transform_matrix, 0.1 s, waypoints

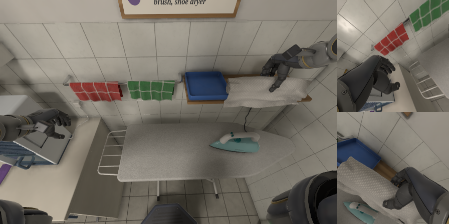R 507 -410 1368, 9 -1 -100, 100 -2 9, 47, tips 16 2 124, 21 64 126, 4 63 126, -13 62 122, -28 90 109. L 409 371 1252, 9 0 -100, -100 0 -9, 37, tips 15 -21 124, 21 -73 125, 4 -73 125, -13 -73 122, -28 -74 109. Base. Camera 110 -5 1684, 64 -4 -77, -7 -100 0
right matrix: 0.016 0.995 0.093 0.507 1.000 -0.016 -0.006 -0.410 -0.004 0.094 -0.996 1.368; gripper: 0.047; thumb: 0.016 0.002 0.124; index: 0.021 0.064 0.126; middle: 0.004 0.063 0.126; ring: -0.013 0.062 0.122; little: -0.028 0.090 0.109
left matrix: 0.003 -0.996 0.085 0.409 -1.000 -0.003 0.002 0.371 -0.002 -0.085 -0.996 1.252; gripper: 0.037; thumb: 0.015 -0.021 0.124; index: 0.021 -0.073 0.125; middle: 0.004 -0.073 0.125; ring: -0.013 -0.073 0.122; little: -0.028 -0.074 0.109
base: 0.000 0.000 0.000

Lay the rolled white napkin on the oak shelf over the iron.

right matrix: 0.016 0.994 0.105 0.565 1.000 -0.016 -0.005 -0.497 -0.004 0.105 -0.994 1.365; gripper: 0.032; thumb: 0.016 0.022 0.124; index: 0.021 0.054 0.124; middle: 0.004 0.057 0.124; ring: -0.012 0.058 0.121; little: -0.028 0.091 0.109
left matrix: 0.003 -0.997 0.081 0.409 -1.000 -0.004 -0.006 0.371 0.006 -0.081 -0.997 1.252; gripper: 0.036; middle: 0.004 -0.072 0.125; little: -0.028 -0.075 0.109
base: -0.001 0.000 0.000
